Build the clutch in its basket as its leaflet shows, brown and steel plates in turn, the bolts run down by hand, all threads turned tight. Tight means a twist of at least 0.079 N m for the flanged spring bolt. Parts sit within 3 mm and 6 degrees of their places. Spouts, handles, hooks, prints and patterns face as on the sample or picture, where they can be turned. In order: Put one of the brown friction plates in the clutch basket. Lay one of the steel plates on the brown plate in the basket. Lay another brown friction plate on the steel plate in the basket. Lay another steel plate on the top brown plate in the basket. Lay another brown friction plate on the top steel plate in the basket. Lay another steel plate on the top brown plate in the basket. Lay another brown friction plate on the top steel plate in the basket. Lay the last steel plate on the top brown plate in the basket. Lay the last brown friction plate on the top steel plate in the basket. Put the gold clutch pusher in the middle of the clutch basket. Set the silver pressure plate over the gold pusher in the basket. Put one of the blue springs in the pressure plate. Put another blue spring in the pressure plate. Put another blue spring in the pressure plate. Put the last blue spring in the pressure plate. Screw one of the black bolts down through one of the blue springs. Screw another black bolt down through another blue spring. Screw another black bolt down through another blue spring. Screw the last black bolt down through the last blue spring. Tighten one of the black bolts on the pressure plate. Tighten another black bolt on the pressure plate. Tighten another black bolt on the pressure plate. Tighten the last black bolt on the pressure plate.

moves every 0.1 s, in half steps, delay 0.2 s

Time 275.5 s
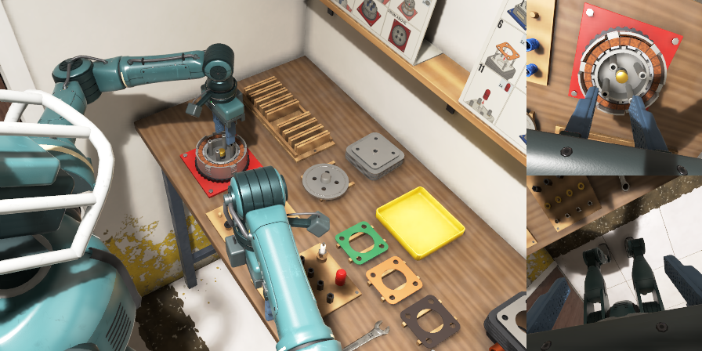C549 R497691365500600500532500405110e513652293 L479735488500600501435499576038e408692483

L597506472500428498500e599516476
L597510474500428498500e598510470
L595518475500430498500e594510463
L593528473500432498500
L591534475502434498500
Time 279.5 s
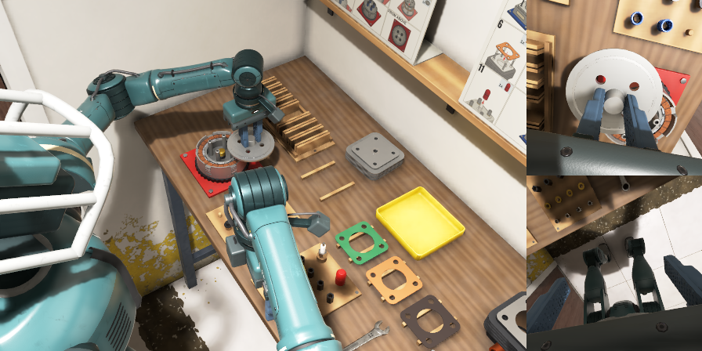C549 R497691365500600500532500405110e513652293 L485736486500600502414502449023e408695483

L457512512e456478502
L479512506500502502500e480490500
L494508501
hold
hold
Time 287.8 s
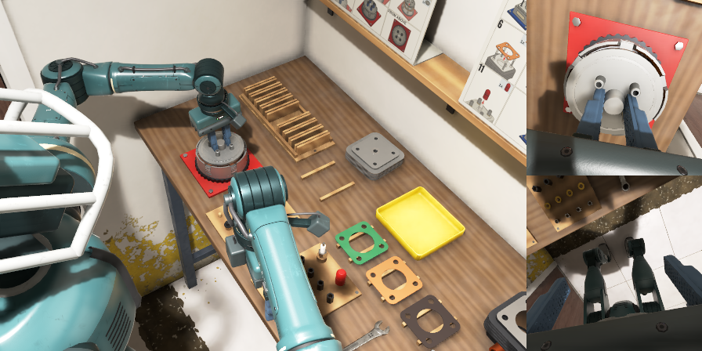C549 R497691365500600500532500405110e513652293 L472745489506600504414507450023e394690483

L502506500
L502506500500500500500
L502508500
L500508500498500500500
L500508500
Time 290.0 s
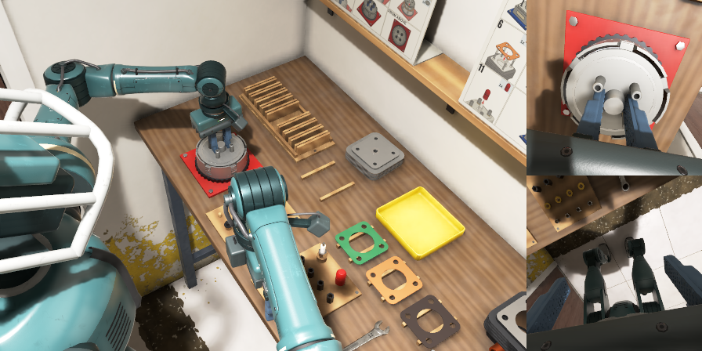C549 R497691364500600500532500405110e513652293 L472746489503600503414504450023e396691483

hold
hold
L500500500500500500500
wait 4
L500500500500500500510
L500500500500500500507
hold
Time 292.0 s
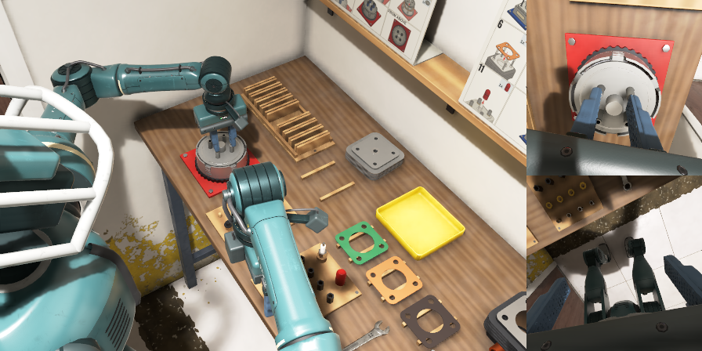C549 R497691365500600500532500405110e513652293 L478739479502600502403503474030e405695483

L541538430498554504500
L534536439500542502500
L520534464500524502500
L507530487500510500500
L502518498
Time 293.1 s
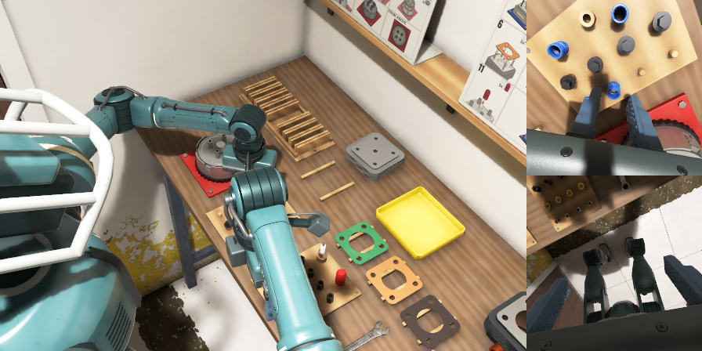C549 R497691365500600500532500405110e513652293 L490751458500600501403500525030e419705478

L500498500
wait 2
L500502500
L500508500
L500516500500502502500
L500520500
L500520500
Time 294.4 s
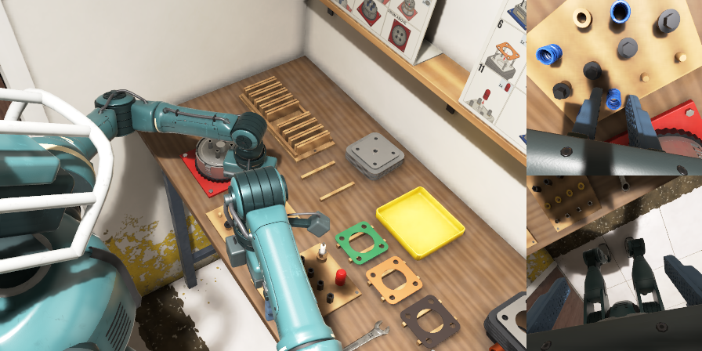C549 R497691365500600500532500405110e513652293 L490756458499600501403499526024e419707478

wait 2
L500498500
L500486500
L500468500
L500448504
L493436509
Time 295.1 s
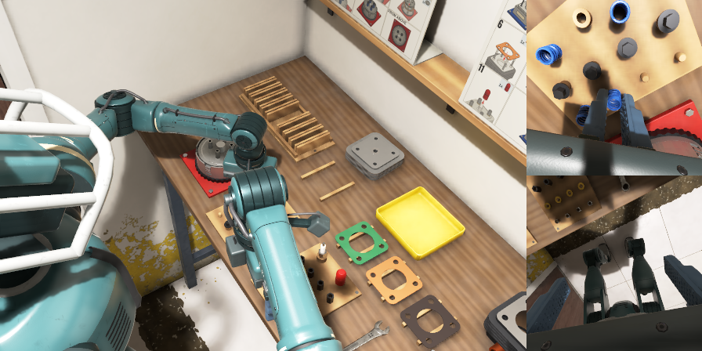C549 R497691365500600500532500405110e513652293 L490754458499600501403499526016e419706478

L477434526e478464516
L461442544
L447456563
L438470572
L438484572
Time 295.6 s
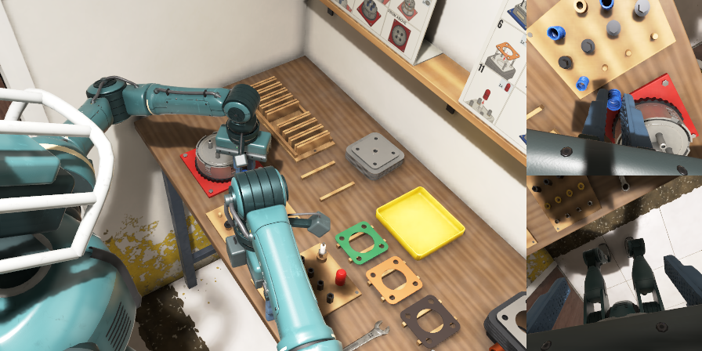C549 R497691365500600500532500405110e513652293 L484738466499600501403499526016e411697482

L443494567
L459506548
L477512530
L491512513
L498508504
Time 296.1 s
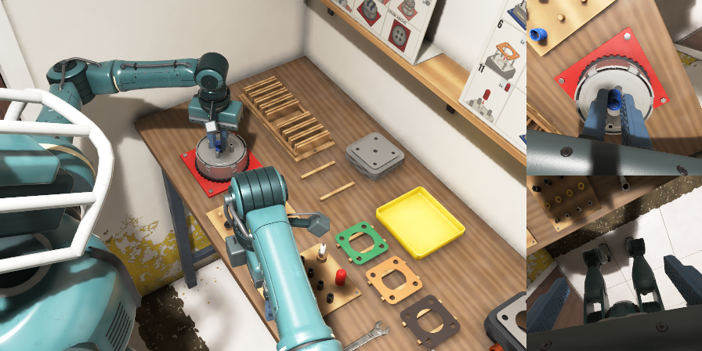C549 R497691365500600500532500405110e513652293 L471736481499600501403499526016e397689483

hold
hold
hold
L500502498
L504504498
L504506498
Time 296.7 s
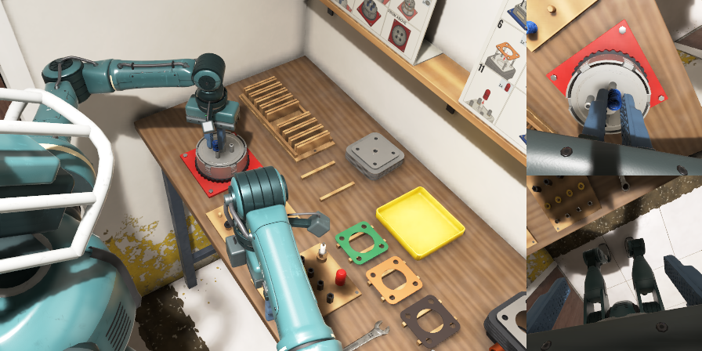C549 R497691365500600500532500405110e513652293 L470738483499600501403499526016e396689483

L502508500
L500512500
L500512500
L500512500
L500512500
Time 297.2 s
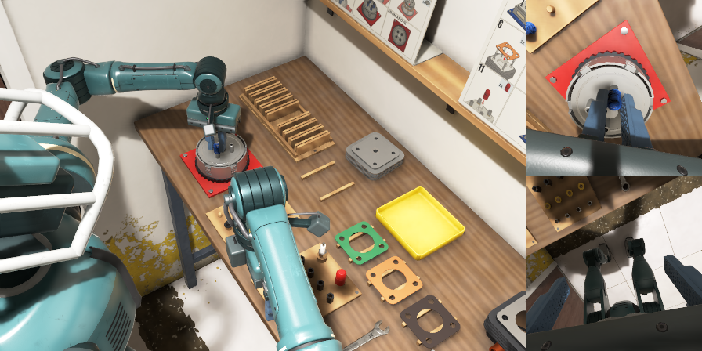C549 R497691365500600500532500405110e513652293 L470740483499600501403499526016e396690483

L500512500
L500512500
L500510500
L500510500
L500508500
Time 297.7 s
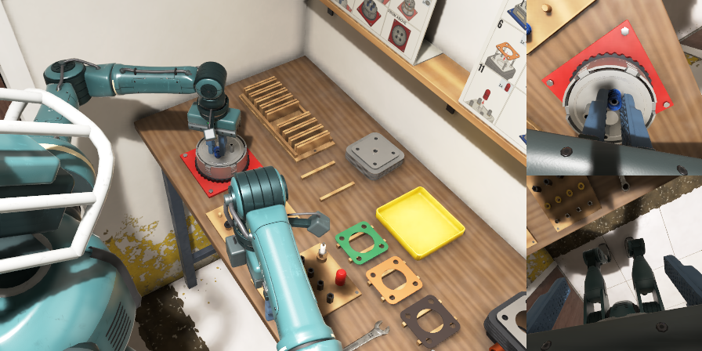C549 R497691365500600500532500405110e513652293 L470743483499600501403499526016e396690483

hold
hold
L500500500500500500510
L500500500500500500507
hold
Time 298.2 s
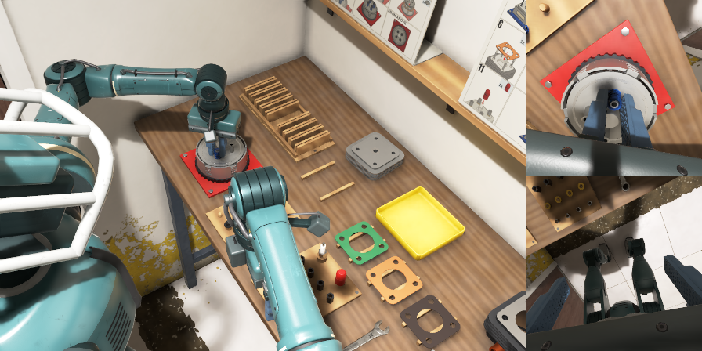C549 R497691365500600500532500405110e513652293 L470744483499600501403499526016e396690483

hold
L500498500
L500486500
L504474496500500500506
L524472484
L545478470
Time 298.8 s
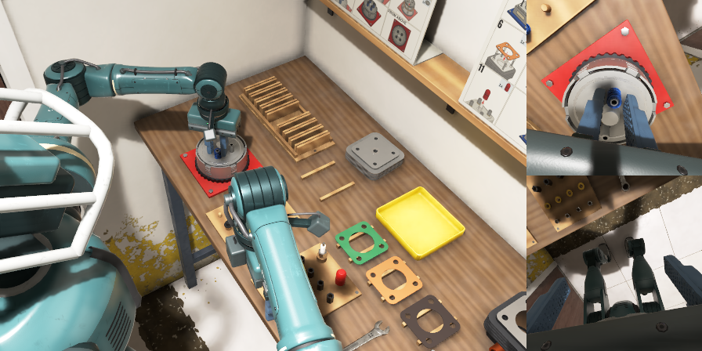C549 R497691365500600500532500405110e513652293 L470742483499600501403499526024e396690483

L567490458
L577504450
L580520446500500502500
L577530450e583530478
L567536456
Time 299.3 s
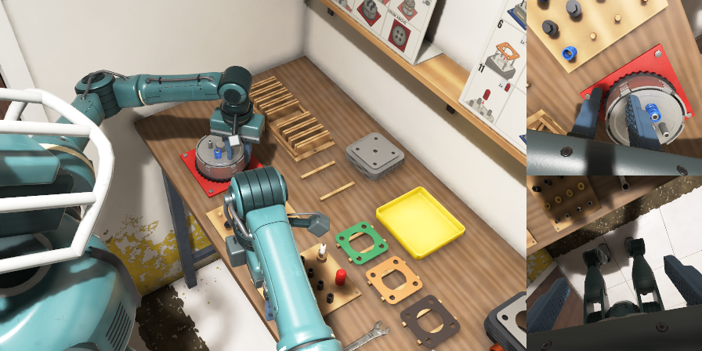C549 R497691365500600500532500405110e513652293 L486740473499600501403499526029e411698482

L552538467
L530536481
L513530493
L502516498
hold
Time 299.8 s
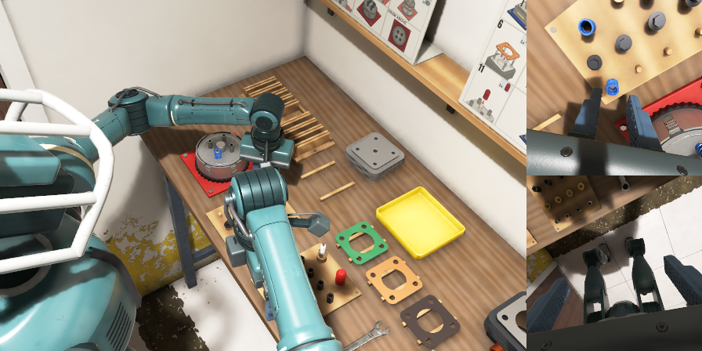C549 R497691365500600500532500405110e513652293 L499749464498600501403498526029e427704476

hold
L500500500
L500502500
L500512500
L500524500502500500500
L500528500
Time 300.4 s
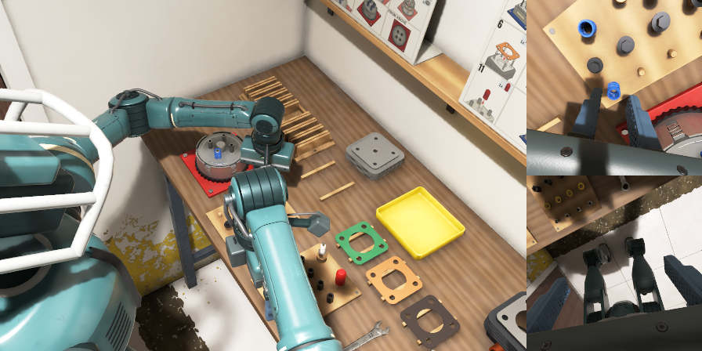C549 R497691365500600500532500405110e513652293 L500751464498600501403498526029e427706476

L500522500500500500471
L500514500
hold
hold
hold
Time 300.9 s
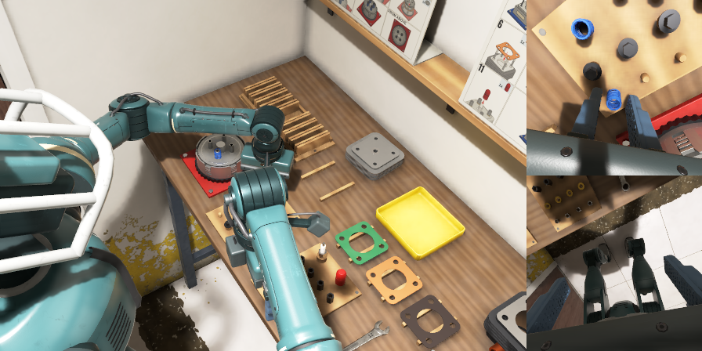C549 R497691365500600500532500405110e513652293 L500756464498600501403498526029e427707475

hold
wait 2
L500498500
L500486500
L500470502
L495454506
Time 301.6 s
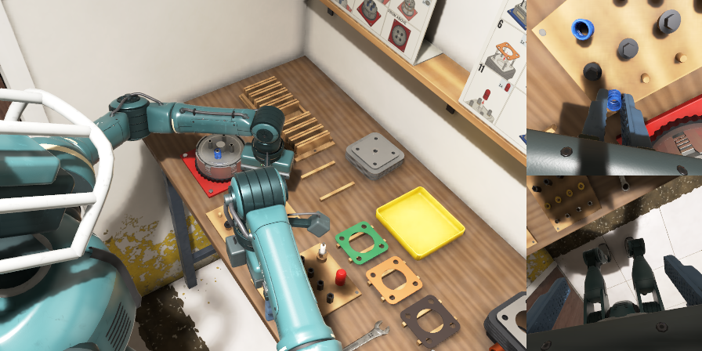C549 R497691365500600500532500405110e513652293 L500756464498600501403498526016e427707475

L491442513
L477440532
L461446548
L449456563
L443466571
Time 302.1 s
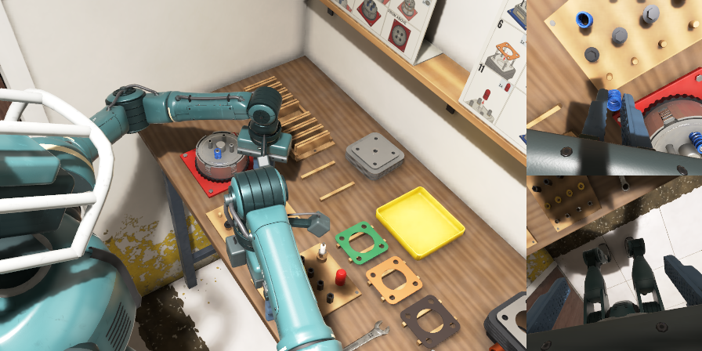C549 R497691364500600500532500405110e513652293 L497744467498600502403498526016e425703478

L440476574
L440486574
L443494571
L450498561
L466506543
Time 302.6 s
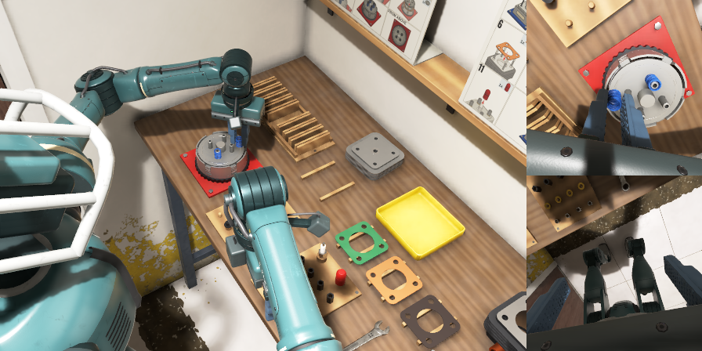C549 R497691365500600500532500405110e513652293 L482735486498600501403498526016e410695482

L481512524
L493512509
L498508504
hold
hold
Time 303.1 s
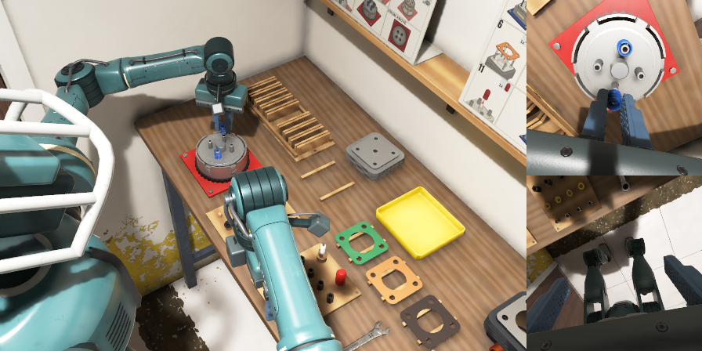C549 R497691365500600500532500405110e513652293 L474737496498600501403498526016e402692483

hold
L500502498
L500504496
L500508498
L500510500
L500512500
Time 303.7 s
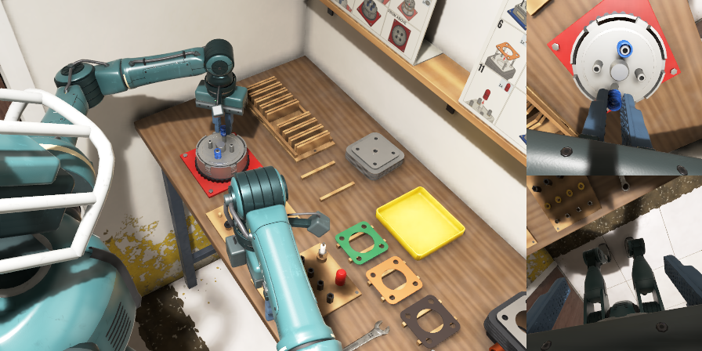C549 R497691365500600500532500405110e513652293 L474738496498600502403498526016e401692483

L500512500
L500514498
L500512500
L500512500
L500512500
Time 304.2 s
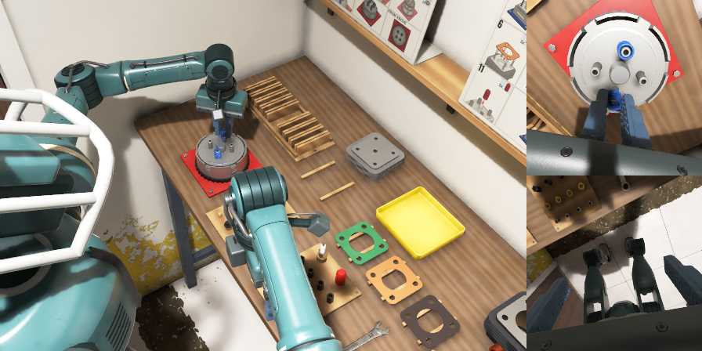C549 R497691365500600500532500405110e513652293 L474741496498600502403498526016e401693483

L500510500
L500510500
L500508500
Le500492502
hold
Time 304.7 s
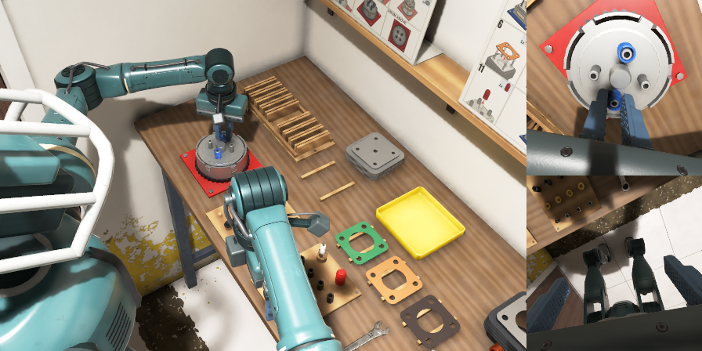C549 R497691365500600500532500405110e513652293 L474744496498600501403498526016e401693483

hold
hold
L500500498500500500510
L500500498500500500507
hold
hold
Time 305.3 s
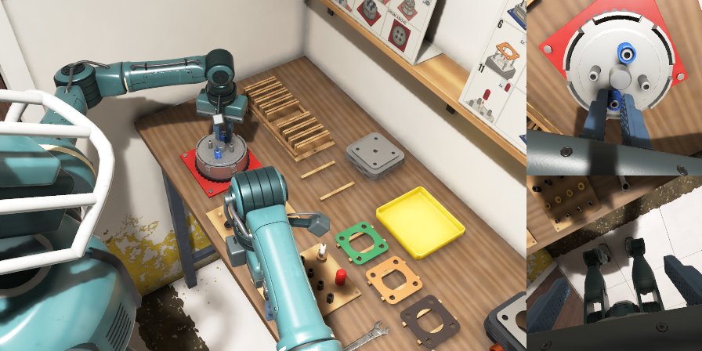C549 R497691365500600500532500405110e513652293 L474744496498600501403498526020e401692483

L500492500
L500478500
L509472487500510500506
L524474464500530500500
L538484440500548502500
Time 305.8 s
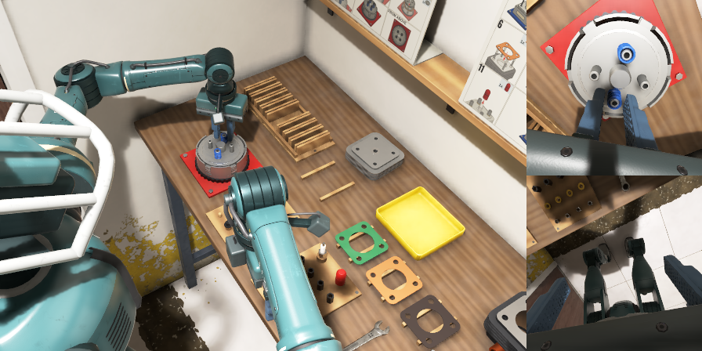C549 R497691365500600500532500405110e513652293 L474742495498600501403498526023e401692483

L548492424498560502500
L553502417498566502500
L553506415500568502500
L553512415500568500500
L553516415498566500500
